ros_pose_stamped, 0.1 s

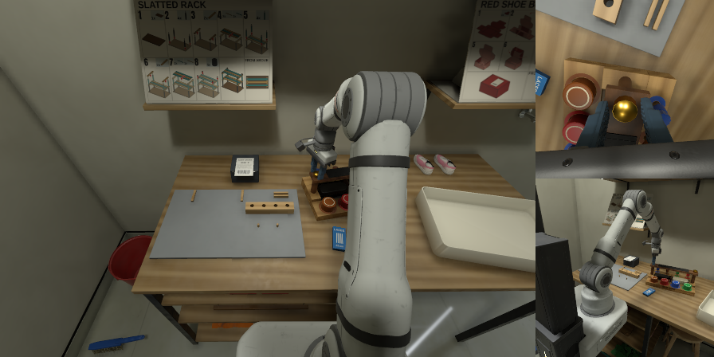R 642 -33 149, 0 0 -100, 90 43 0, 36. Base. Head 0 44. Camera 6 150 733, 72 0 -69, 0 -100 0
pose: {position: {x: 0.6416, y: -0.0330, z: 0.1488}, orientation: {x: -0.533, y: -0.846, z: 0.000, w: 0.000}}
gripper: {position: 0.0360}
base: {forward: 0.0000, left: 0.0000, turn_left: 0.000}
head: {pan: 0.000, tilt: 0.767}

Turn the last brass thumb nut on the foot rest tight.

pose: {position: {x: 0.6418, y: -0.0330, z: 0.1483}, orientation: {x: -0.533, y: -0.846, z: 0.000, w: 0.001}}
gripper: {position: 0.0150}
